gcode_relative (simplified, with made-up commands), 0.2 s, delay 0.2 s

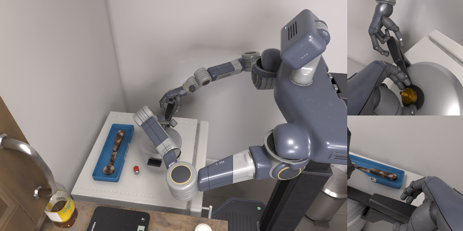R 502 -230 1004, 19 35 -92, 98 -11 17, 44, tips 15 17 125, 23 76 125, 7 76 125, -10 40 66, -21 39 60. L 517 -55 1016, 0 1 -100, 7 100 1, 37, tips 15 -21 124, 24 -73 125, 6 -73 126, -10 -40 64, -22 -40 56. Base. Camera 312 736 1894, 13 -72 -68, -99 -15 -2

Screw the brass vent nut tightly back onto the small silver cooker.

T1 G91 G1 X-0.1 Y-0.3 Z0.0
T2 G91 G1 X0.1 Y-0.3 Z0.4 A-0.2 B0.0 C15.4 S37.2
T2 M100 (little) -0.2 0.1 1.6
